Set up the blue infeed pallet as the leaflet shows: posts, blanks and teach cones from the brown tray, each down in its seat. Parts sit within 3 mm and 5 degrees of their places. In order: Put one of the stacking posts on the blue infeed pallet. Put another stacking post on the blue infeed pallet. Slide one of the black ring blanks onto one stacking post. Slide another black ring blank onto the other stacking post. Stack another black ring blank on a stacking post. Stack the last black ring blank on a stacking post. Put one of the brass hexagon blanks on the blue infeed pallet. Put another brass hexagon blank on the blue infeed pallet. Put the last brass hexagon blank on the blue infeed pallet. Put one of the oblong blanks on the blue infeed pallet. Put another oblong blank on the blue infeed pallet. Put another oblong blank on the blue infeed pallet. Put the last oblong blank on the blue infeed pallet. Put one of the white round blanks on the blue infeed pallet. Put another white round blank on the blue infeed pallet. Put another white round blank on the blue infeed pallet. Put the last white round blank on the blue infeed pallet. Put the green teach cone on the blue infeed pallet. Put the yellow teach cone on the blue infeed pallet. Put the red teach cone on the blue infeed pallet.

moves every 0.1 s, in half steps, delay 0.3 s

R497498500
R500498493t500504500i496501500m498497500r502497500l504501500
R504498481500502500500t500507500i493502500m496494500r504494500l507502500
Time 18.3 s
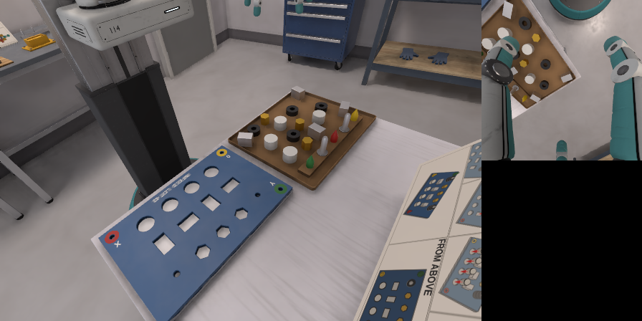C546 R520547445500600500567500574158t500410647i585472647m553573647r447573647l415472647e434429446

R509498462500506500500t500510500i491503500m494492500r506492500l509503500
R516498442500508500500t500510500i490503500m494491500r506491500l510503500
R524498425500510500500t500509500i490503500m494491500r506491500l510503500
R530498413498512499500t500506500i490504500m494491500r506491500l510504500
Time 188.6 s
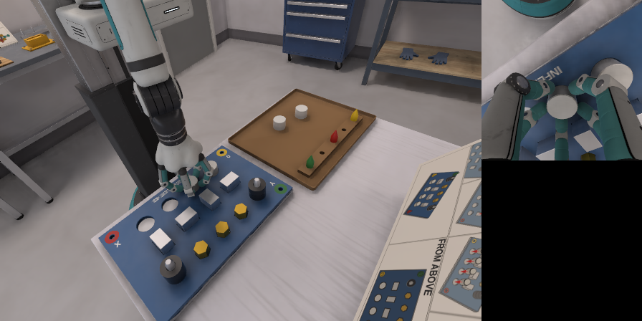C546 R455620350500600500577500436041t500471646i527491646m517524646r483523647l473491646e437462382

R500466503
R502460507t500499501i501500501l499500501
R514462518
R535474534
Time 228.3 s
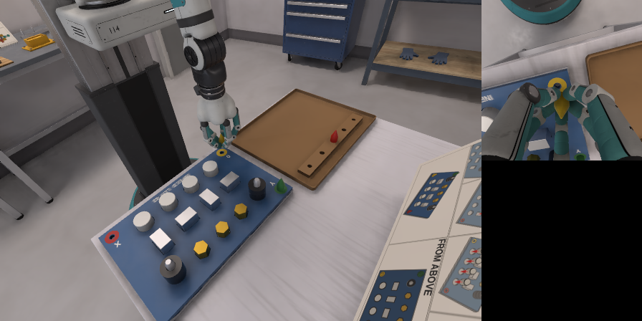C546 R475614380501600500593499463014t500484647i516495647m509512646r492511647l486496646e451454401

R497502500
R496506499
R497508500
R498508499
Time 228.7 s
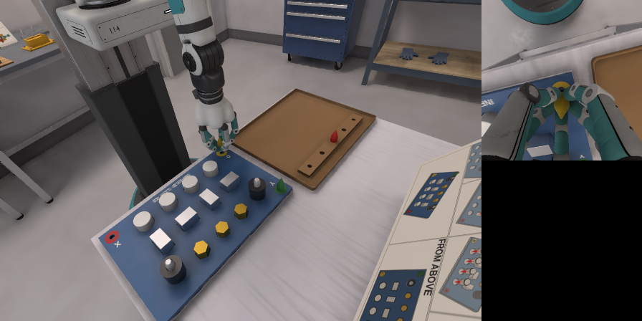C546 R474616380500600500593499463014t500484647i516495647m509512646r492511647l486496646e452455400

R498508499i483503490m493488492l515503492
R497508500
R497510500
R498510499
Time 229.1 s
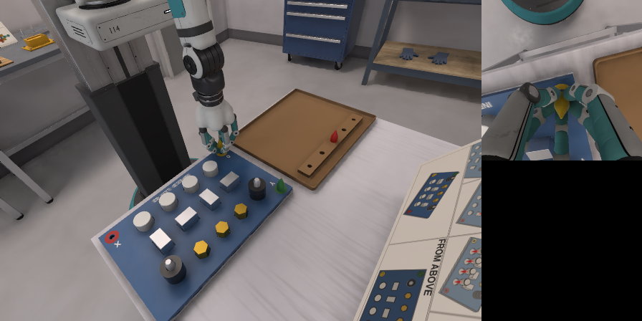C546 R474618380500600500593500463014t500484647i516495647m509512646r492511647l486496646e453457399

R498506499
hold
hold
Rt500506497i491502495m496494496r505493496l507502496
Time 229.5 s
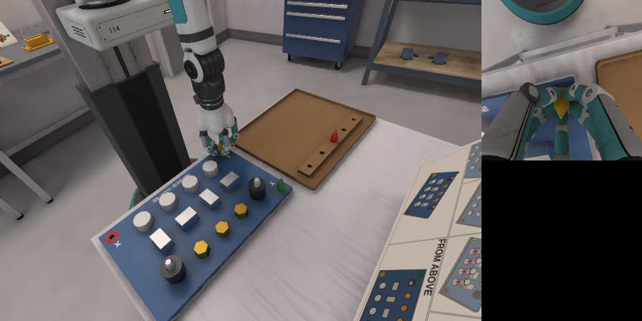C546 R474620380500600500593500463014t500484647i516495647m509512646r492511647l486495646e454459398

Rt500501500i499500500m500499500r500499500l501500500
Rt500499500i501500500m500501500r500501500l499500500
Rr499501500
Rt500499499i500500499m500501499l499500499
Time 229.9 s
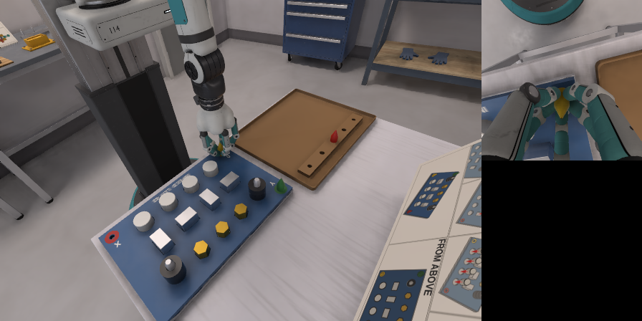C546 R474621380500600500593500463014t500483647i516495647m509512646r492511647l486495646e454459398

Ri500500499m501501499r499501499
Rt500496499i504498499m503503499r498503499l496498499
Rt500495500l496498500
Rt500497500m501502500
Ri501500501m500501501r498503501l498500501
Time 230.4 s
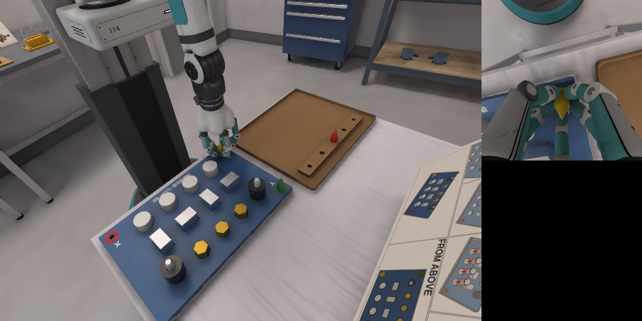C546 R474621380500600500593500463019t500481647i518494647m510514646r490513647l484495646e454459398

R497492500t500501500i499500500
R497478500
R497460500t500501500
R500444500m500501500
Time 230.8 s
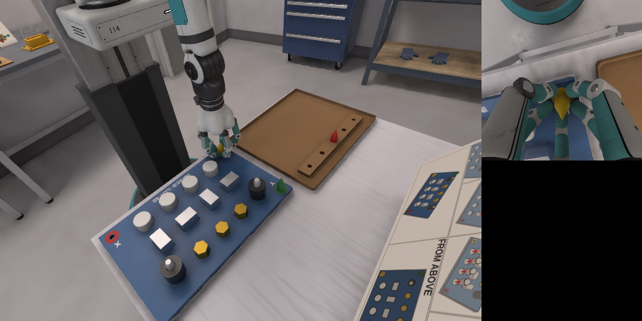C546 R474621380500600500593500463025t500477647i521493647m512516646r489515646l481493646e454459398

R506444502
R519458502
R542472504
R569484504
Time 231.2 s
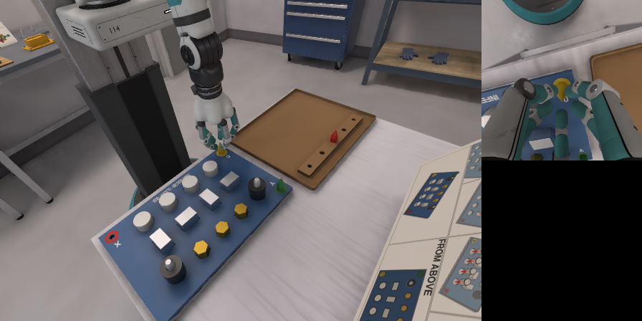C546 R474611380501600500593499463026t500479647i520493647m512517646r488517647l480494647e450453401

R588492506
R597496510
R602496511
R601498508
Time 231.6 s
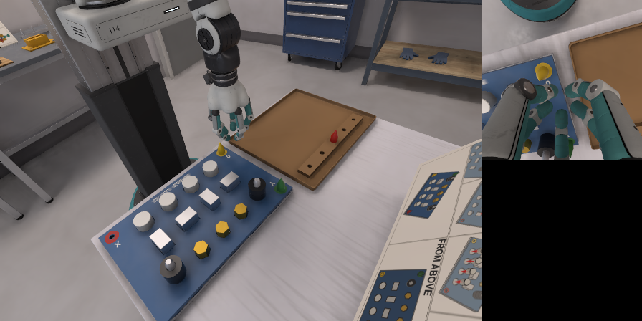C546 R486606381500600500593500463026t500479647i520493647m512517646r488517647l480494647e451450406

R601498508
R601498508
R601498508
R601498508
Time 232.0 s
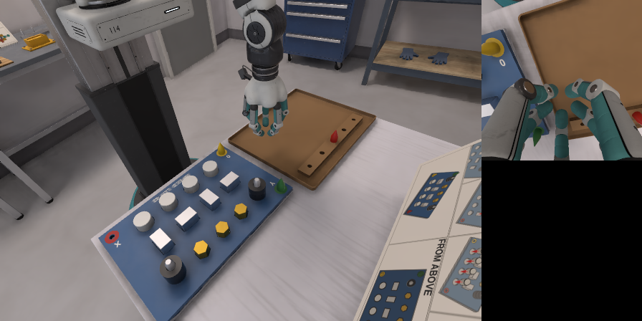C546 R509606383500600500593500463026t500479647i520493647m512517646r488517647l480494647e461456411

R601498508
R601500508
R596502509
R584508508
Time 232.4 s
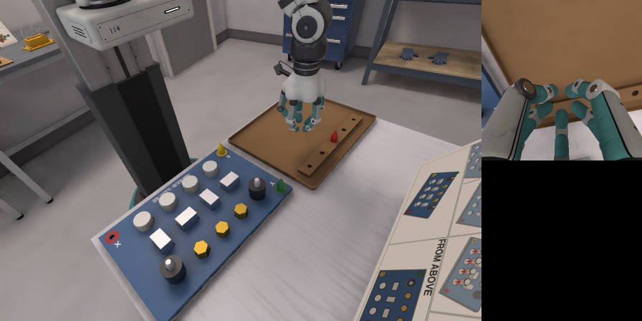C546 R533606385500600500593500463026t500479647i520493647m512517646r488517647l480494647e470465414

R562514504
R533518502
R512514501
R503504500
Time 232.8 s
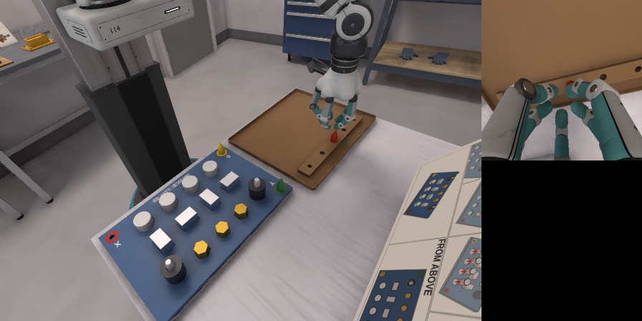C546 R551607387500600500593500463026t500479647i520493647m512517646r488517647l480494647e478479416

hold
R497498500
hold
hold
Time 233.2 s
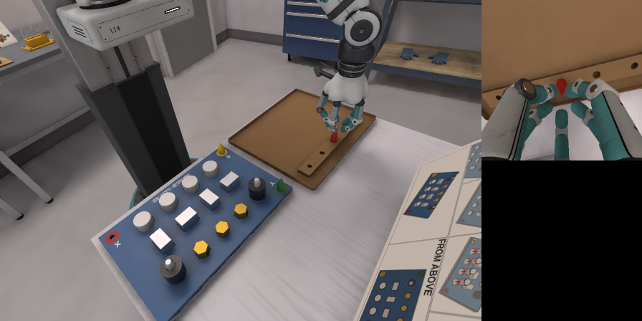C546 R557610387500600500593500463026t500479647i520493647m512517646r488517647l480494647e480485416

R497508500
R496522499
R496534499
R497540500
R497536500
R497528500
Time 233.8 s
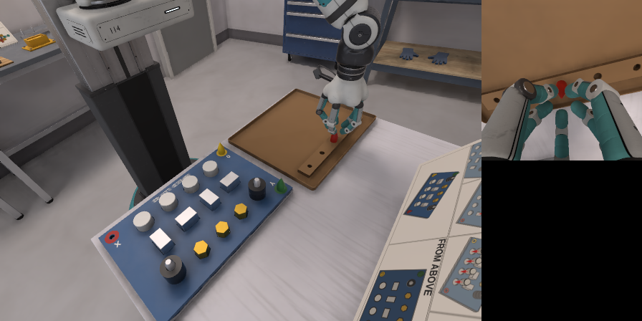C546 R556613388500600500593500463026t500479647i520493647m512517646r488517647l480494647e481487416

R497512500
hold
hold
R497498500
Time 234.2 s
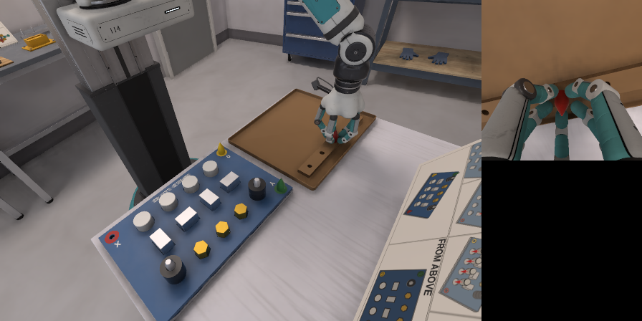C546 R556621388500600500593500463026t500479647i520493647m512517646r488517647l480494647e482493415

Rt500502500i499501500m499499500r502498500l502500500
Rt500505500i495502500m497496500r503495500l505501500
Rt500505500r504495500
Rt500505500i495502500m497496500r504495499l505502500
Rt500505500i495502500m497496500r504495499l505502500
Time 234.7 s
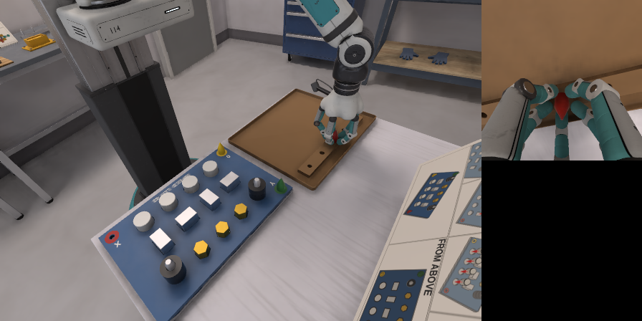C546 R556622388500600500593500463026t500479647i520493647m512517646r488517647l480494647e482493416

Rt500502499i498501499m499498499r502497498l502501499
Rt500505496i493502495m496494495r505492495l507502495
Rt500509494i487504492m492489492r509488491l513504492
R498496499t500511494i485505491m491487491r510486490l515505491
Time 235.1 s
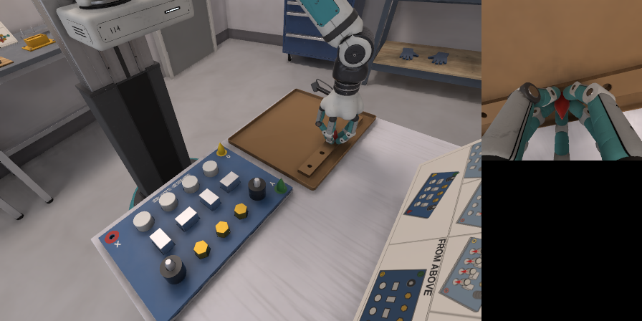C546 R556622388500600500593500463017t500484648i516495647m510514647r491513648l484495648e482493416

R497482500
R494466498
R479454492
R457448480
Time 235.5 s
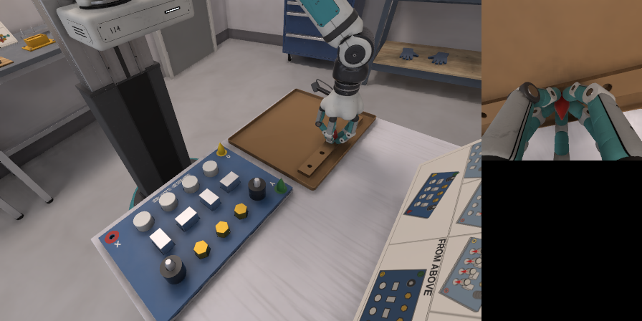C546 R556622388500600500593500463014t500484646i515495646m509513646r491512647l486495646e482493416

R432452467
R414462458
R405474454
R403484452
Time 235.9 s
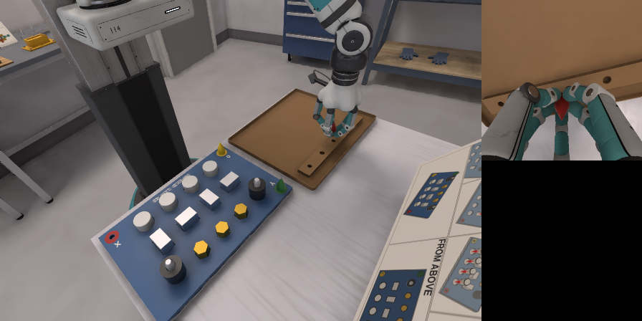C546 R552613386501600500593499463014t500485646i515495646m509513646r491512647l486495646e479483415

R400490453
R400492453
R400494453
R400498453
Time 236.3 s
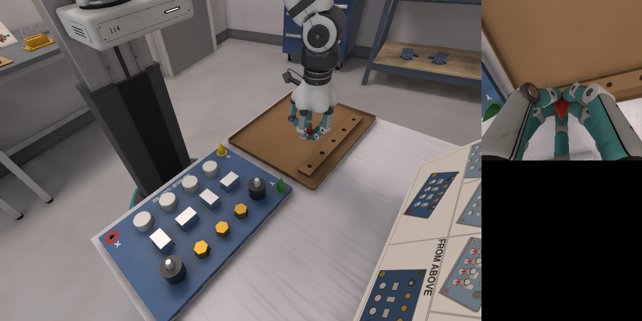C546 R532607375501600500593499463014t500485646i515495646m509513646r491512647l486495646e470470409

R402498451
R402498451
R400498453
R400498453
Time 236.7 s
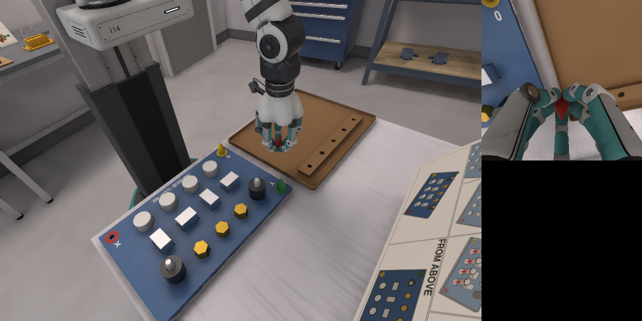C546 R513606366501600500593499463014t500485646i515495646m509513646r491512647l486495646e460462402

R400500453
R402498451
R400498453500500503500
R400498453
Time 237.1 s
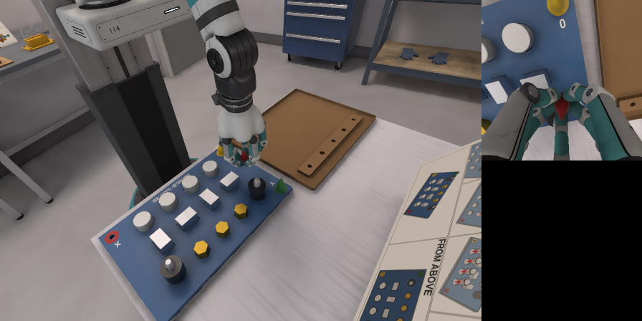C546 R489606354501600500593499463014t500485646i515495646m509513646r491512647l486495646e450458395

R400500453
R402498451i486503492r510487491
R402498451
R402498454
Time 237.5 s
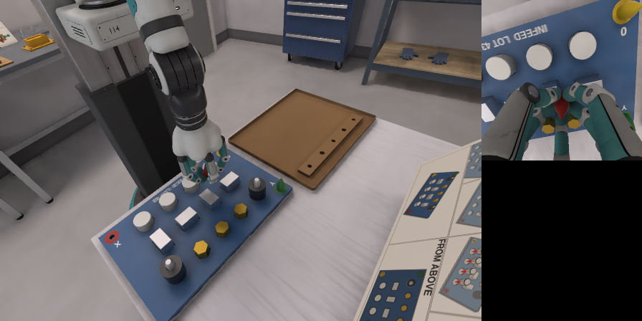C546 R467606343500600500593500463014t500485646i515495646m509513646r491512647l486495646e438456387

R402500454
R402502454
R402508454
R406512455
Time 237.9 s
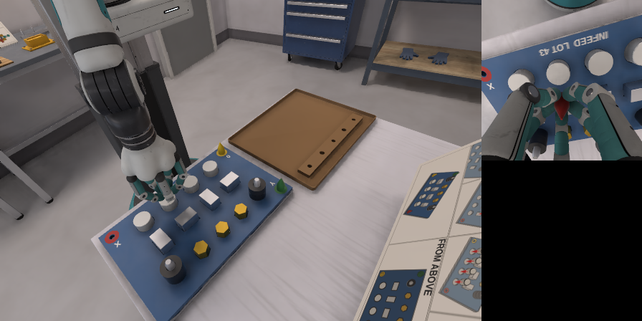C546 R448606333500600500593500463014t500484646i515495646m509513646r491512647l486495646e426456381

R417522460
R433530470t500511494m492489493r510488491
R460532483
R486528495
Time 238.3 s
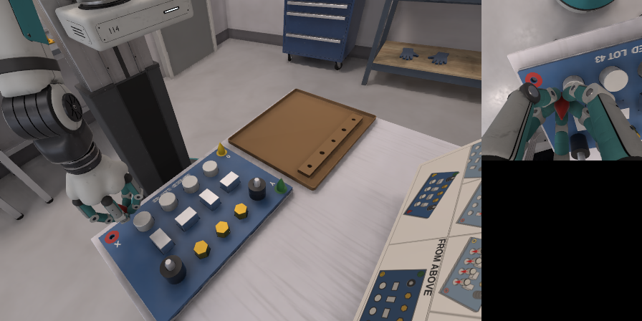C546 R423608321500600501593500463014t500484646i515495646m509513646r491512647l486495646e414460375

R497514500
R500502503
hold
hold
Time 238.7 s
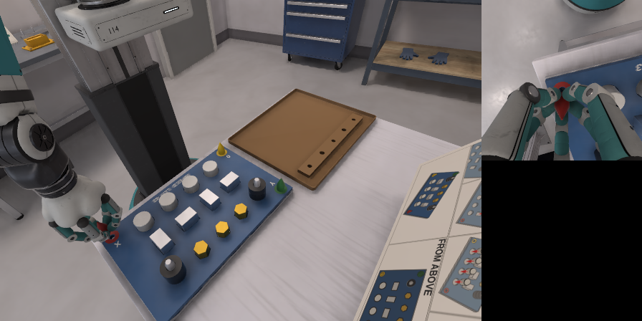C546 R414615316500600501593500463014t500485646i515495646m509513646r491512647l486495646e408466370

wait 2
R500498503
R502498504
R502498504
hold
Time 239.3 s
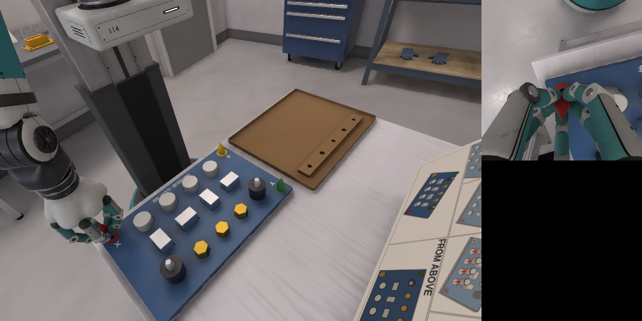C546 R414616316500600500593500463014t500485646i515495646m509513646r491512647l486495646e409467370

hold
R500502500
R501506498
R500508500
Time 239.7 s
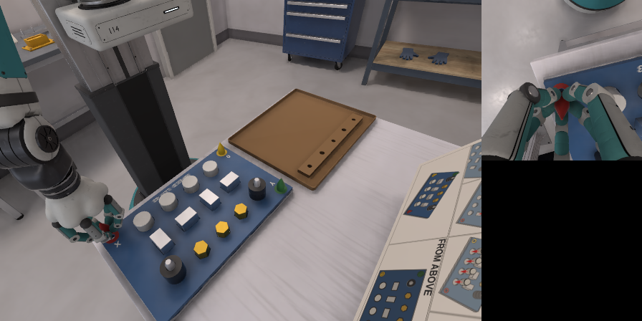C546 R414616316500600500593500463014t500485646i515495646m509513646r491512647l486495646e409467370

R499508502
R499508502
R499508502
R500510503
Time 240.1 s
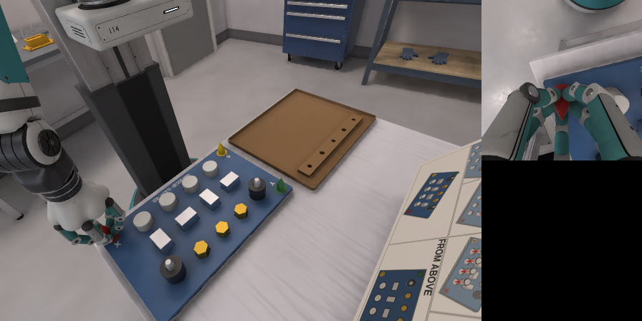C546 R414618316500600500593500463014t500485646i515495646m509513646r491512647l486495646e409468369

R500510503
hold
hold
R499498502
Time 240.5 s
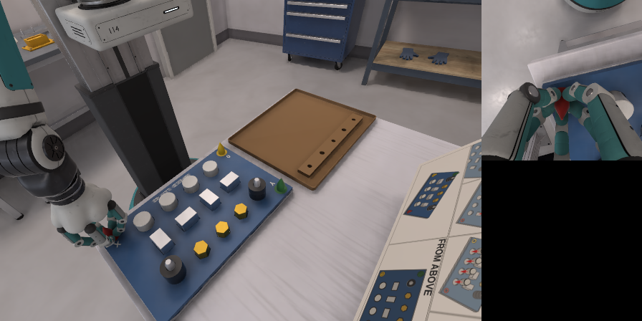C546 R414620316500600500593500463014t500485646i515495646m509513646r491512647l486495646e409470368

hold
Rt500508496i489503494m494491495r507490494l511504494
Rt500503498i496501498m498497498r502497498l504501498
Rt500499500i501500500m500501500r500501500l499500500
hold
Rt500499500m500501500r500501500l499500500
Ri501500500m501501500r500501500
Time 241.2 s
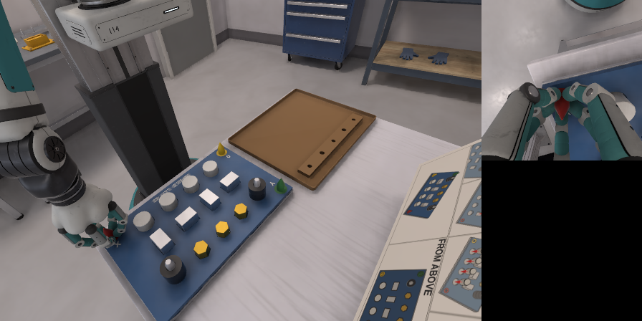C546 R414621316500600500593500463016t500484646i516495646m509513646r491513647l485495646e409470368

Rt500497500i503499500m502502500r498502500l497499500
Rt500493499i507498499m504506499r495507499l493498499
Rt500490500i510497500m506508500r493508499l490497500
Rt500489500i511496500m507509500r493510500l488496500
Rt500491501i510497501m506508501r494508501l490497501
Rt500494500i506498500r496506500
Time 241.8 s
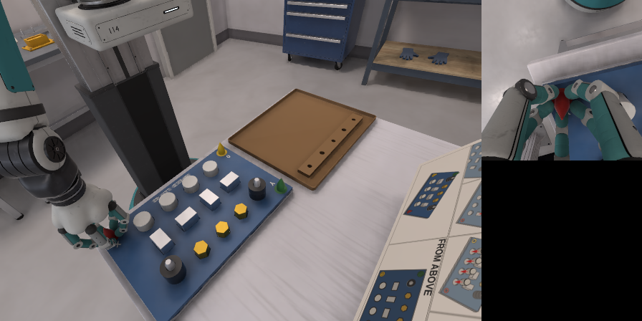C546 R414621316500600500593500463026t500478646i520493646m512517646r488517647l481494646e409470368

hold
hold
hold
R500486503l499500500
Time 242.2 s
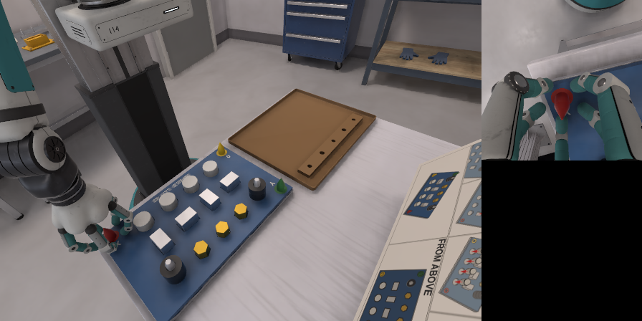C546 R414621316500600500593500463048t500468647i531490646m519526647r481526647l470490647e409470368

R500472503
R499452502
R499436502
R499418504
R497408510
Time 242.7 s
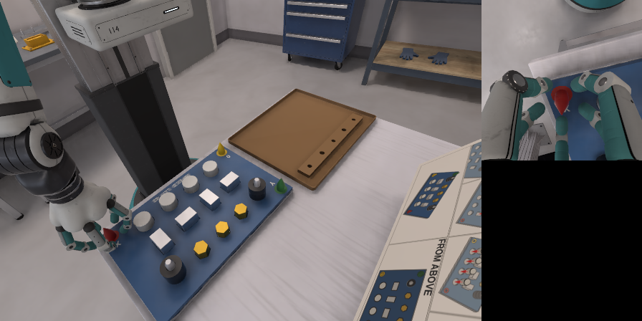C546 R414618316500600500593500463049t500467646i531490646m519526647r481527646l469490647e409468369

R493406520
R490410530
R488426539
R488446543
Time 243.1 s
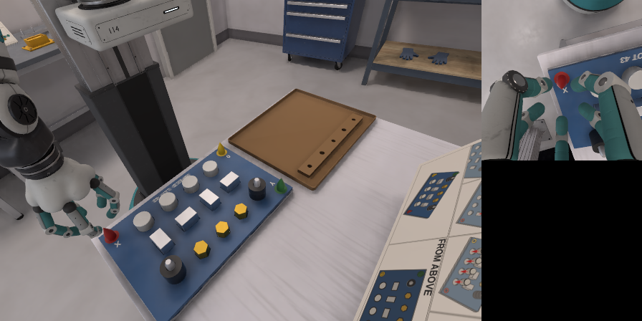C546 R414601317500600500593500463049t500467646i531490646m519526647r481527646l469490647e408456377

R487468538
R490482527
R496492515
hold
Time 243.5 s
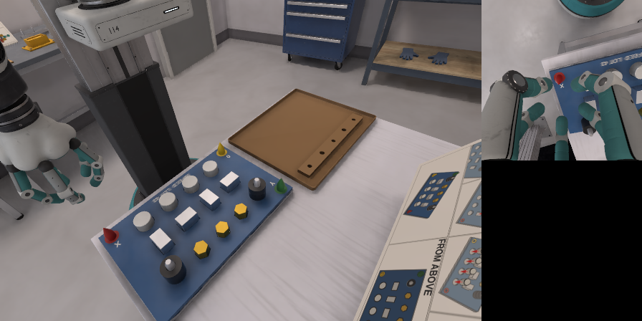C546 R412585324500600500593500463049t500467646i531490646m519526647r481527646l469490647e406443389

hold
hold
hold
hold
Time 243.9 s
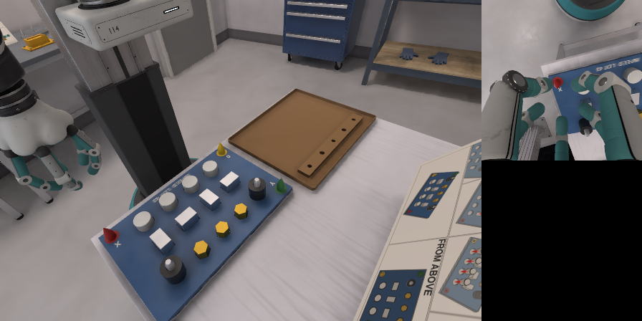C546 R410582328500600500593500463049t500467646i531490646m519526647r481527646l469490647e405441393

hold
hold
hold
hold
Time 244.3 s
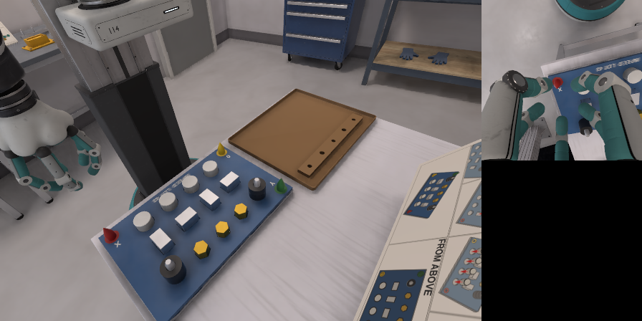C546 R410582328500600500593500463049t500467646i531490646m519526647r481527646l469490647e405441392

hold
hold
hold
hold
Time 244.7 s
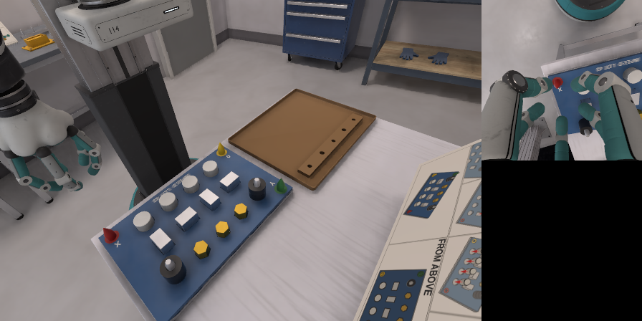C546 R410582328500600500593500463049t500467646i531490646m519526647r481527646l469490647e405441392

done
